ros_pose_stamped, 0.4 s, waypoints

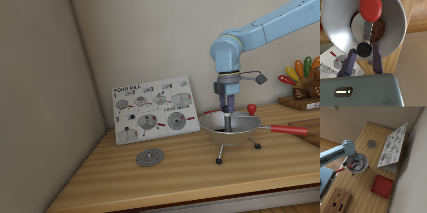R 430 317 165, 1 0 -100, -100 -5 -1, 42. Camera -30 531 338, 96 3 -26, -2 -99 -17
pose: {position: {x: 0.4297, y: 0.3169, z: 0.1647}, orientation: {x: -0.726, y: 0.688, z: -0.002, w: 0.003}}
gripper: {position: 0.0417}

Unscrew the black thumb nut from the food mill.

pose: {position: {x: 0.4360, y: 0.3323, z: 0.1643}, orientation: {x: -0.379, y: 0.925, z: -0.001, w: 0.004}}
